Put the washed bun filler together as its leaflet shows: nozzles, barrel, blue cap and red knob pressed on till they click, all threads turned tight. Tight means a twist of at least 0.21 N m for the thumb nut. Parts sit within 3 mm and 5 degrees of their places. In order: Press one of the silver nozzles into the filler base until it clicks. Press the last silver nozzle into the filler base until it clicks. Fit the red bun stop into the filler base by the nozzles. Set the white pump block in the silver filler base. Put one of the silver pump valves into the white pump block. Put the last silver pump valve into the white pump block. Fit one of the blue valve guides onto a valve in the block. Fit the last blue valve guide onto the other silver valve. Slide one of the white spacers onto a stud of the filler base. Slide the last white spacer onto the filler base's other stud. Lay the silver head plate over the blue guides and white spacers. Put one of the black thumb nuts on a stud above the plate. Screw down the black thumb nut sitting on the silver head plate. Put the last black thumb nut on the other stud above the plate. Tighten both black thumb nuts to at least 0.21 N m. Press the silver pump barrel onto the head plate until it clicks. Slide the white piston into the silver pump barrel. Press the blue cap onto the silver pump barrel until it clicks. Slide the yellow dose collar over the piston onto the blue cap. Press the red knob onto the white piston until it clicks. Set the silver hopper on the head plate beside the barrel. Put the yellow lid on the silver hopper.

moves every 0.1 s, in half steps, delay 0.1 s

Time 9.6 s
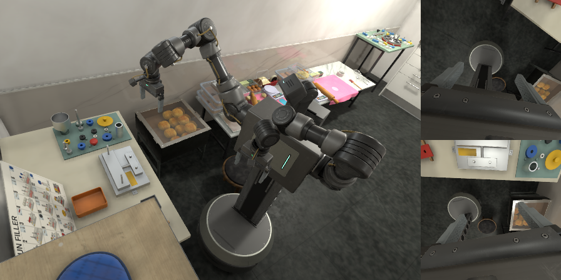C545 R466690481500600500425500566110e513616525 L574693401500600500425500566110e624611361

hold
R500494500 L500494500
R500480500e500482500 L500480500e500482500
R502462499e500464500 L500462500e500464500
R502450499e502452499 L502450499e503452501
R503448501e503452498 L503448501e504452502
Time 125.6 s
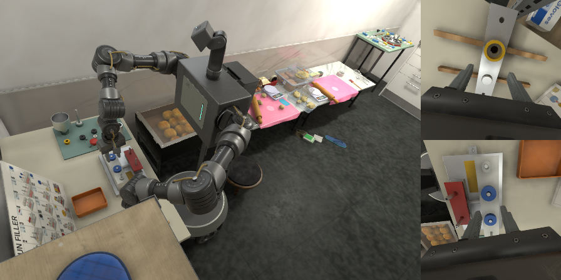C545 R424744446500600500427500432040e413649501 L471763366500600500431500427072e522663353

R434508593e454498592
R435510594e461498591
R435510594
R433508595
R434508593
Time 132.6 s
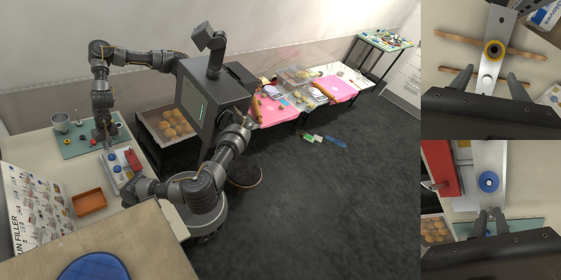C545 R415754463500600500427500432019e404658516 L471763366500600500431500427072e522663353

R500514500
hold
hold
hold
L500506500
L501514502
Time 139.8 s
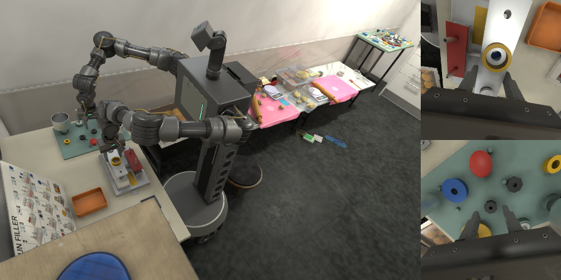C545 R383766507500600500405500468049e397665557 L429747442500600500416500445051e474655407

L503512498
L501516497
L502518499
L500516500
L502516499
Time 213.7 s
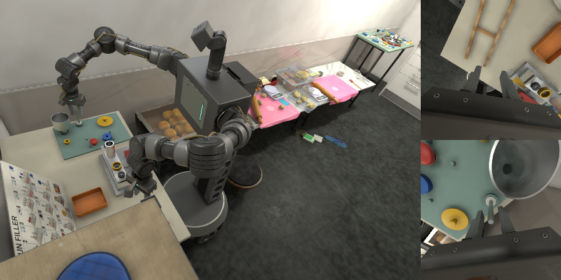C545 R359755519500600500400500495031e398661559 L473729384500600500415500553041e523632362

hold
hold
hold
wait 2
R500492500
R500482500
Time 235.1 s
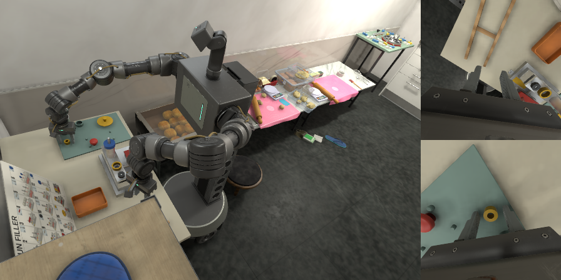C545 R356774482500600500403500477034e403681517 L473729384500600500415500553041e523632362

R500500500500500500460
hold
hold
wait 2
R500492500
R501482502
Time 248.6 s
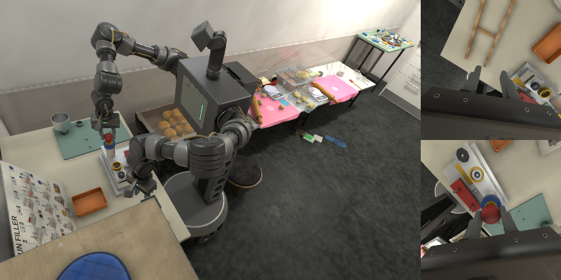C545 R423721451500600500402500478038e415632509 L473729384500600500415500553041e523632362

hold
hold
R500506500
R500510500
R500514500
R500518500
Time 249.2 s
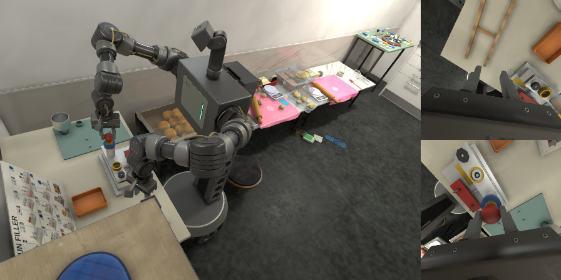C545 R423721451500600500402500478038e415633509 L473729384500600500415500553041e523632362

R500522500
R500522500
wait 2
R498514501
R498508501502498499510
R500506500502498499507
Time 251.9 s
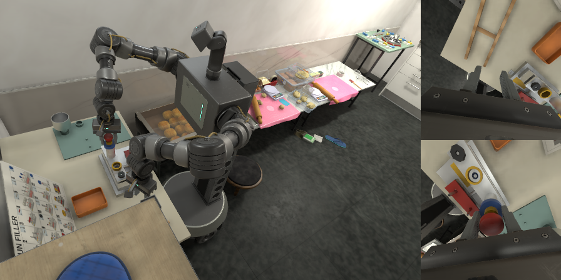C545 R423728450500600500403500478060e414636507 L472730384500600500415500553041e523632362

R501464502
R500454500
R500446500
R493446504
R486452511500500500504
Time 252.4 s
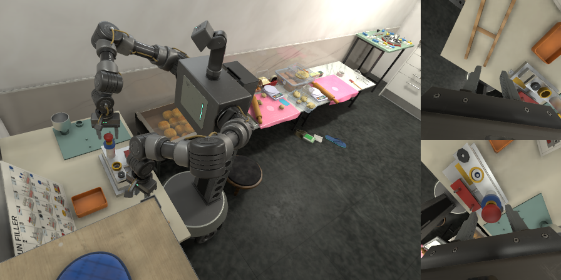C545 R423717451500600500403500478060e416629510 L472729384500600500415500553041e523631362

R468468521e502476527
R452488533500500500510
R433510544
R419524552500500500505
R409534558
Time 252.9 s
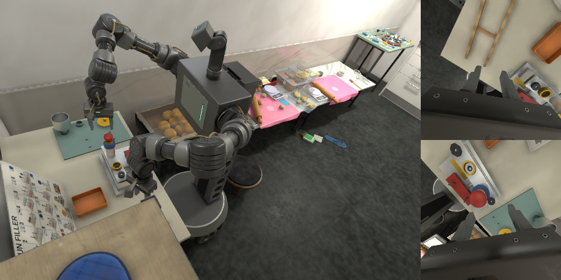C545 R412713458500600500403500478075e413628520 L473729384500600500415500553041e523632362

R407536562500500500505
R405538563e475524545
R407538562500500500506e479522540
R407536562
R407538562501500502505
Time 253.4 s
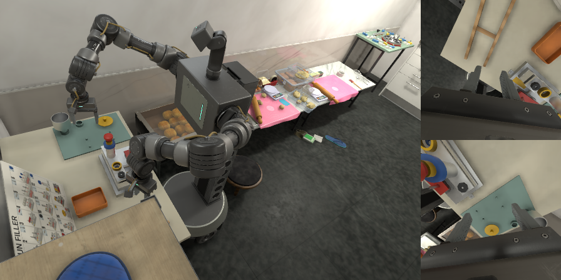C545 R388723474501600500403501477086e406635531 L473729384500600500415500553041e523632362

R407538562
R406538560501500502505e482542520
R406536560e483544515
R407538559500500500505e484548505
R411538557e487550498
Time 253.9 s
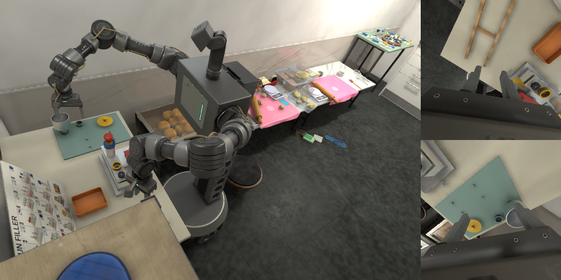C545 R364732489501600500403501477101e402645535 L473729384500600500415500553041e523632362

R421540551e488556488
R438536541e492550486
R455530529
R472524516
R487516505501500502503
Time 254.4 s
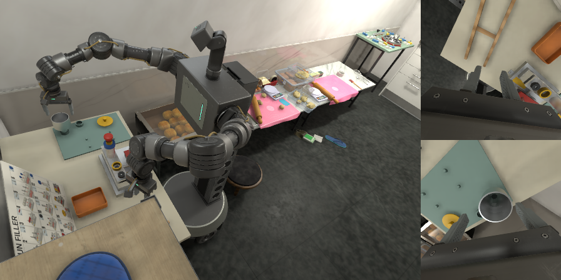C545 R347742501501600500403501477101e400657531 L472729384500600500415500553041e523632362

R496508500
hold
hold
hold
hold
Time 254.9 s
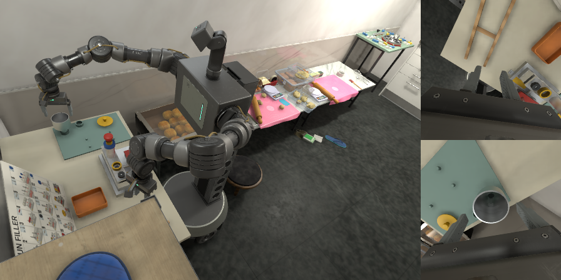C545 R346743501500600500403500477104e400658530 L473729384500600500415500553041e523632362

hold
R500504500
R501510502
R501522502
R500532500
R499544498e493538500
R502550499e495546499
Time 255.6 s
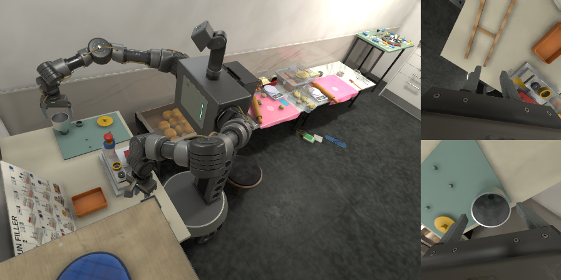C545 R346751501500600500403500477104e399662530 L473730384500600500415500553041e523632362

R501546502e496538498
R500536500e500528496
R500526500e500520496
R500518500e501514497
Re499504498
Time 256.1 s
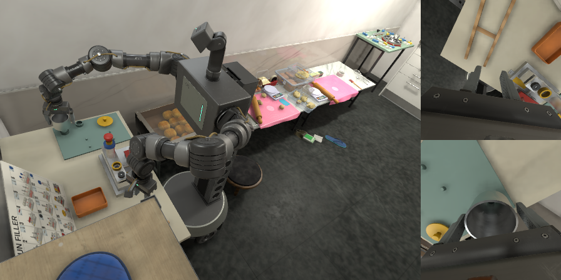C545 R346759501500600500403500477104e399670529 L473729384500600500415500553041e523632362

hold
hold
R501500502500500500460
R500500500500500500460
R500500500500500500460
hold
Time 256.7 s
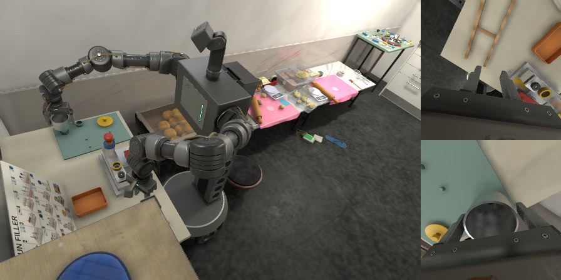C545 R346759501500600500403500477104e399670529 L473729384500600500415500553041e523632362

hold
hold
R500500500498500501460
R500500500500500500460
R500500500500500500490
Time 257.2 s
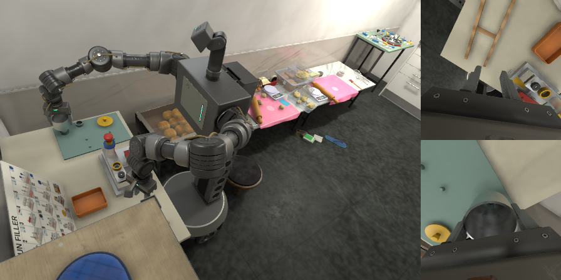C545 R346759501500600500403500477083e399670529 L473729384500600500415500553041e523632362

R502500499500500500490
R502500499500500500490
hold
R500500500
hold
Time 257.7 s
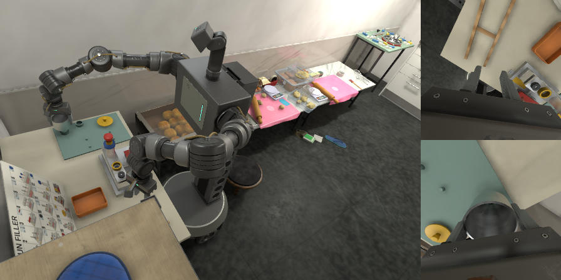C545 R346759501500600500403500477083e399670529 L473729384500600500415500553041e523632362

hold
R500492500
R500480500
R500462500
R500444500
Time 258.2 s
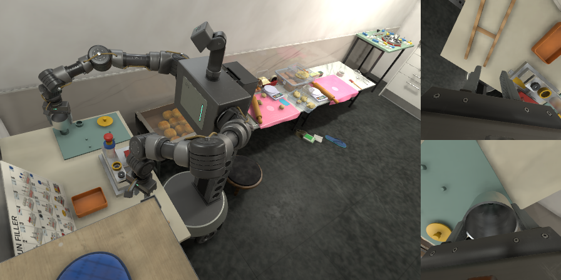C545 R346755501500600500403500477083e399668529 L472730384500600500415500553041e523632362

R500422500
R503408501
R507404496
R515406491
R531416477
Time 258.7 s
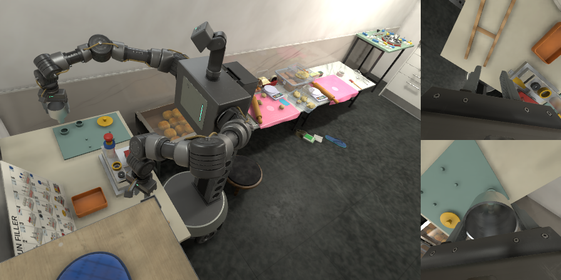C545 R347733500500600500403500477083e401654530 L472729384500600500415500553041e523632362

R545428466e513438518
R563442453500500500500e514436515
R576450444e518436510
R583460437e518452499
R588460432e520452491
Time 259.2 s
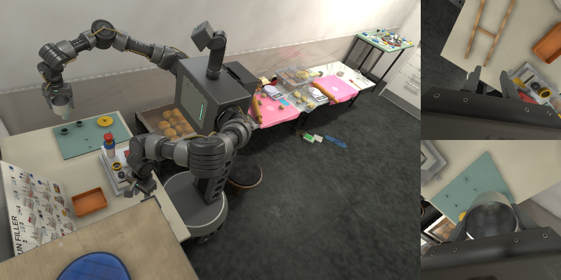C545 R365718486499600500403499477083e404638533 L473729384500600500415500553041e523632362

R588462432e522456482
R588462432e525458476
R590462433e530456468
R590462433e530458464
R590460433e530464461
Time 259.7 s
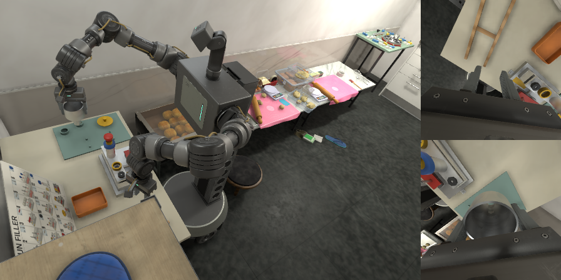C545 R388708469500600500403500477083e411627527 L473729384500600500415500553041e523632362

R588462432e535464456
R586462433e543460451
R586460433e543464451
R589462434e542474450
R589462434e544476448
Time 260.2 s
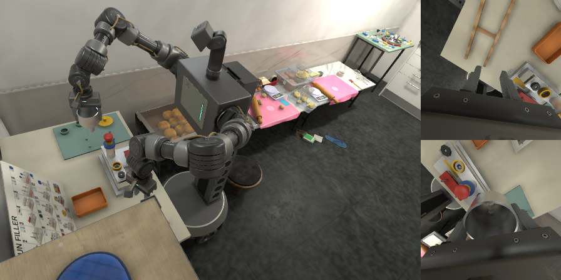C545 R411699452500600500403500477083e421618514 L473730384500600500415500553041e523632362

R587462435e557468448
R585462436e560468448
R579474442e552482451
R569488448e538496454
R551512461e521508464
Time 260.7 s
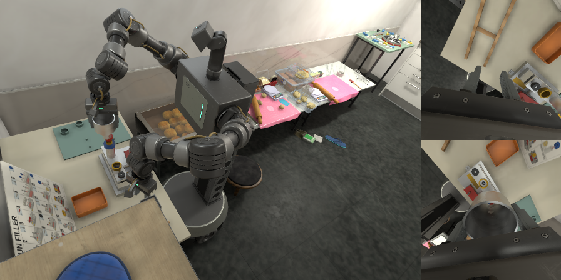C545 R431692437500600500403500477083e434613501 L473729384500600500415500553041e523632362

R535532472
R520556486
R508572493
R502582499
R500582500
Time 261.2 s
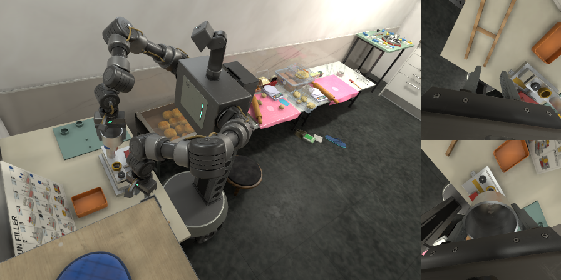C545 R434709434500600500403500477083e431622495 L473729384500600500415500553041e523632362

R501580502
R501576502
R501566502
R500554500
R500536500
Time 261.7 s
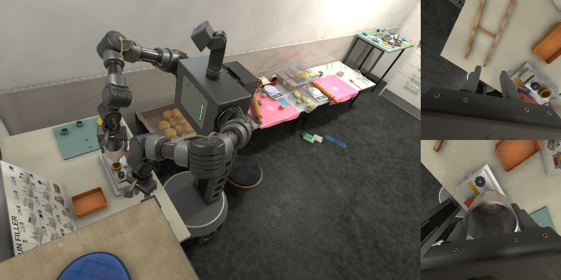C545 R434727434500600500403500477083e426634492 L472729384500600500415500553041e523632362

R500522500
hold
hold
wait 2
R501502502
R501504502
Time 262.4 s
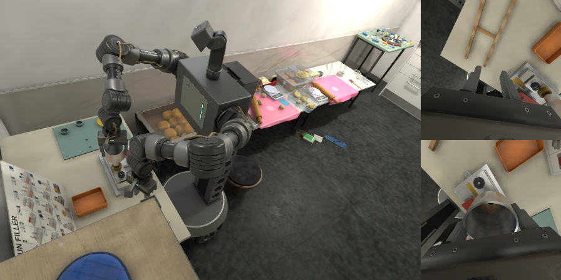C545 R434729434500600500403500477083e425636491 L473729384500600500415500553041e523632362

R501510502
R501514502
R501520502
R500522500
R500522500
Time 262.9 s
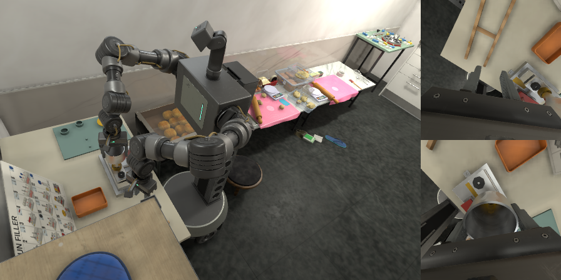C545 R434732434500600500403500477083e424639491 L473729384500600500415500553041e523632362

R500518500
R500512500
R500506500
R501502502
hold
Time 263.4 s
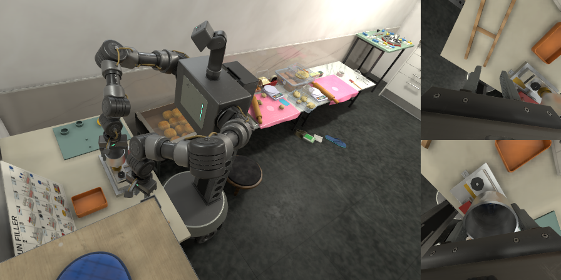C545 R434736434500600500403500477083e424641490 L473729384500600500415500553041e523632362

hold
hold
R500504500500500500520
hold
hold
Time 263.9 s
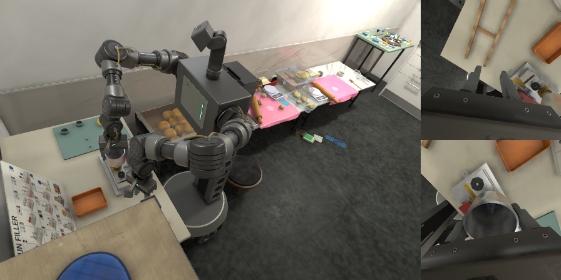C545 R434736434500600500403500477100e424641490 L473729384500600500415500553041e523632362

hold
R503494501
R503486501
R500472500
R498456501
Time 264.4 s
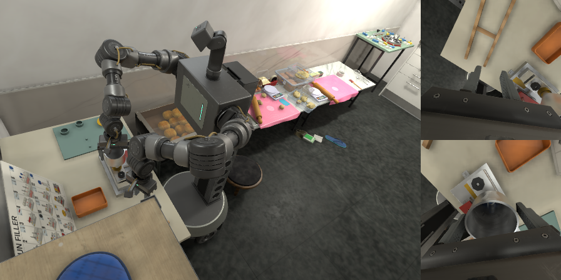C545 R434733434500600500403500477103e424639491 L473729384500600500415500553041e523632362

R498434501
R500416500e521442516
R500410504e523438519
R497414511e519442524
R491434524500500500496
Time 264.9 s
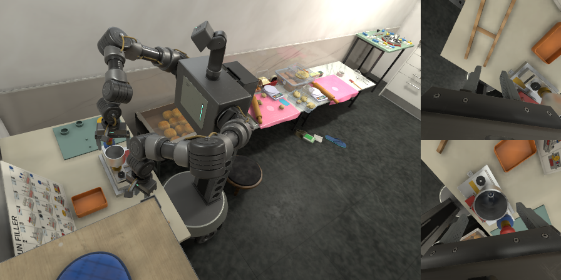C545 R434714435500600500403500477103e428626495 L473729384500600500415500553041e523632362

R481462539
R474494557502500499494
R466520576
R461540588500500500494
R460550593e445522579
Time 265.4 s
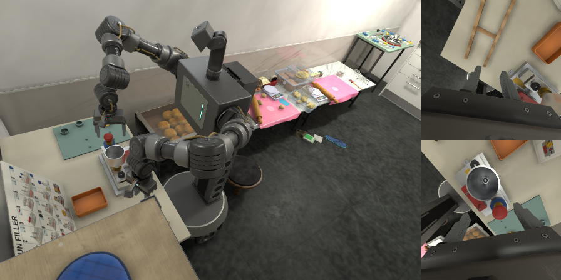C545 R426714453500600500403500477087e419625510 L473730384500600500415500553041e523632362

R460552593500500500493e451524578
R458554594e455526580
R459554596502500499494e459530580
R459554596e463532582
R460552593500500500494e467534582
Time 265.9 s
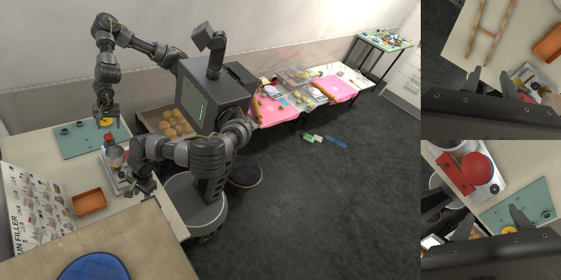C545 R416727475500600500403500477074e408632530 L473730384500600500415500553041e523632362

R458552594e471536585
R458552594500500500493e477538583
R460554593e483536585
R461554595500502500494e486544587
R460552593e488558593
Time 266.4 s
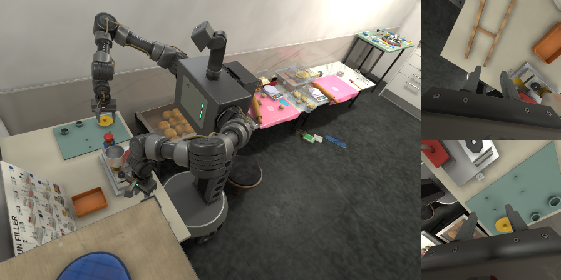C545 R405742501500600499402500478055e402642553 L473730384500600500415500553041e523632362

R460552593501500502494e493560590
R458554594e500556591
R461552591500500500495e507552586
R464554584e510558580
R470550571501500502497e511554566
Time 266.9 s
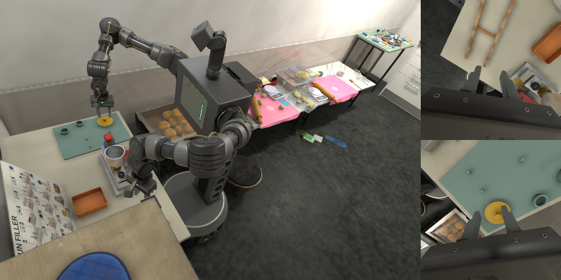C545 R395756524500600500403500478041e402657576 L473729384500600500415500553041e523632362

R477544555
R484532535
R491522517500500500500
R497512506
hold
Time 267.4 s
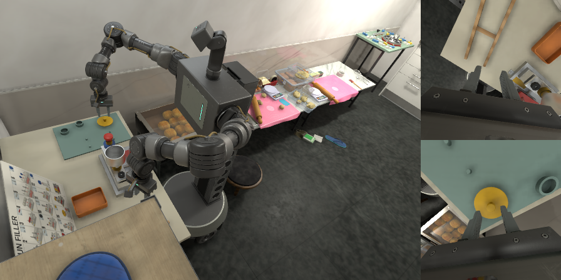C545 R392762531500600500403500477041e403663582 L473729384500600500415500553041e523632362

R500500500
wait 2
R500504500
R500510500
R502520499e498522497
R502526499e498532501
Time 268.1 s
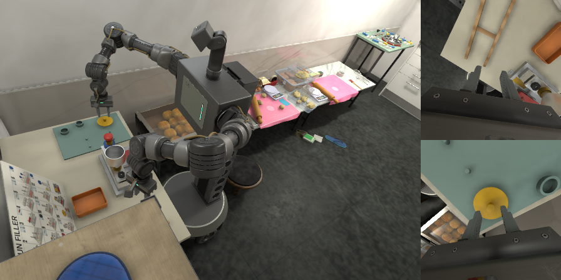C545 R392764531500600500403500478041e403665582 L473729384500600500415500553041e523632362

R500530500
R498528501
R500524500
R500514500
R500506500
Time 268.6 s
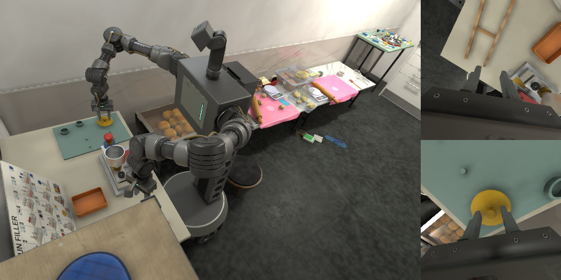C545 R392771530500600500403500478041e403670582 L473729384500600500415500553041e523632362

hold
hold
R500500500500500500460
hold
hold
R502500499
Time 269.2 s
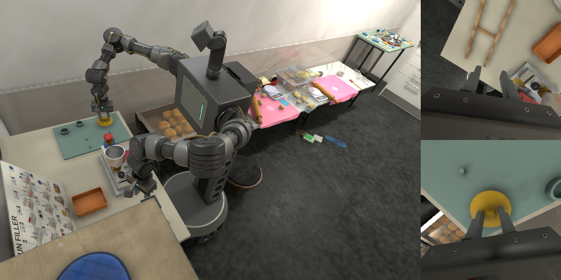C545 R392771530500600500403500478021e403670581 L473729384500600500415500553041e523632362

hold
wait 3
R500492500
R500482500
R500464500
R500448500
